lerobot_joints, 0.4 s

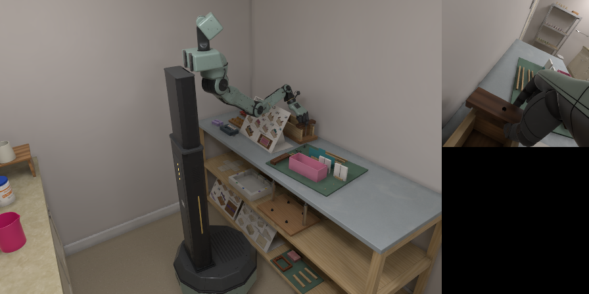R joints -21 48 53 -41 -101 105, 777 114 141, 22 -2 -98, 3 -100 3, 20, tips 19 30 148, 20 83 150, 8 54 76, -14 52 68. Torso joints 711. Base. Camera -575 -1562 1080, 35 81 -47, 91 -42 -5
{"j1.pos": -21.0, "j2.pos": 47.5, "j3.pos": 53.5, "j4.pos": -41.0, "j5.pos": -100.5, "j6.pos": 105.3, "grip.pos": 17, "thumb_x.pos": 19.2, "thumb_y.pos": 29.6, "thumb_z.pos": 148.1, "index_x.pos": 19.9, "index_y.pos": 82.9, "index_z.pos": 149.7, "middle_x.pos": 8.4, "middle_y.pos": 54.2, "middle_z.pos": 75.6, "ring_x.pos": -13.6, "ring_y.pos": 52.0, "ring_z.pos": 67.8, "t1.pos": 711.2, "forward.pos": 0.0, "left.pos": 0.0, "turn_left.pos": 0.0}

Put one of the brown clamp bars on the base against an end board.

{"j1.pos": -21.0, "j2.pos": 47.8, "j3.pos": 52.3, "j4.pos": -40.9, "j5.pos": -99.9, "j6.pos": 105.8, "grip.pos": 4, "thumb_x.pos": 20.4, "thumb_y.pos": 45.4, "thumb_z.pos": 144.3, "index_x.pos": 22.1, "index_y.pos": 67.1, "index_z.pos": 145.9, "middle_x.pos": 8.4, "middle_y.pos": 54.2, "middle_z.pos": 75.5, "ring_x.pos": -13.6, "ring_y.pos": 52.1, "ring_z.pos": 67.8, "t1.pos": 711.2, "forward.pos": 0.0, "left.pos": 0.0, "turn_left.pos": 0.0}
